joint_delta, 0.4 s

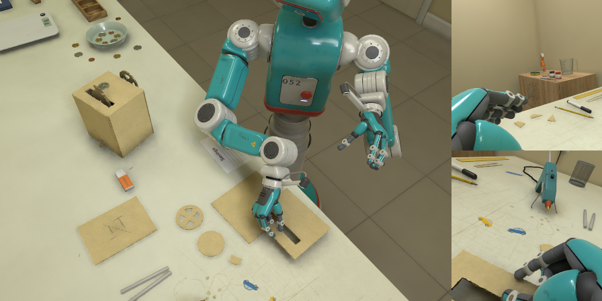R joints 72 16 -59 89 16 -83 110, 499 -14 38, 41 45 -80, 74 -67 0, 5, tips 9 19 82, 10 40 83, 4 29 44, -6 27 39, -14 27 36. L joints 51 19 -14 144 7 -102 75, 396 111 191, 70 -48 -53, -70 -60 -38, 63, tips 10 8 81, 14 -69 82, 3 -70 83, -8 -70 80, -19 -69 68. Torso joints 183. Camera 876 -46 738, -63 -12 -77, -18 98 0

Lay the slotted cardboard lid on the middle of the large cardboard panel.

R419730547720579533475495t501508498i501492498m500500500r500500501l500500500 L499500500499499501500500
